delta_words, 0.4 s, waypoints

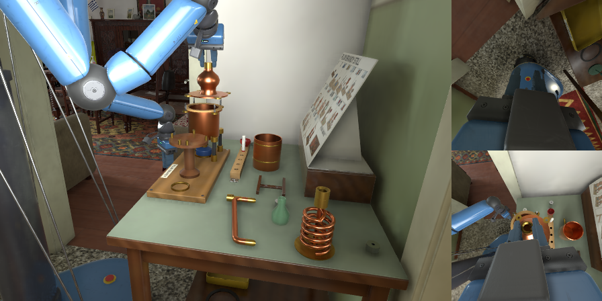R -50 64 916, 3 69 72, 100 0 -4, 25. L -229 504 1135, 0 100 0, 54 0 -84, 27. Base. Camera 1176, 1 35 94, 100 -2 0

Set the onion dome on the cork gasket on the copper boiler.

R left 16 down 11 away 40 ccw 6 close 25 L right 0 B500500500
